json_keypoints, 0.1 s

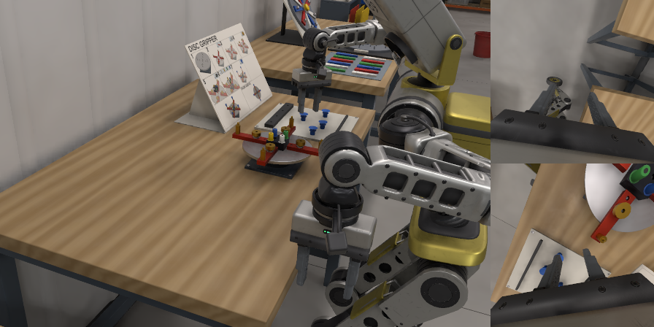R 366 -275 119, 0 0 -100, 70 71 0, 41. L 107 548 162, 0 -1 -100, 100 1 0, 61. Base. Camera 12 1158 662, 32 -83 -45, -92 -38 5
{"right": {"points": [365.7, -275.6, 239.1, 344.2, -296.6, 119.0, 387.0, -253.5, 119.2]}, "left": {"points": [107.1, 548.8, 281.9, 147.2, 548.3, 161.8, 66.4, 547.6, 162.0]}, "base": [0.0, 0.0, 0.000]}

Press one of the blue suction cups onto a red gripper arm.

{"right": {"points": [361.1, -320.3, 212.1, 339.3, -342.1, 92.2, 382.1, -299.0, 92.0]}, "left": {"points": [107.4, 548.6, 282.0, 147.5, 548.2, 161.9, 66.6, 547.5, 162.1]}}
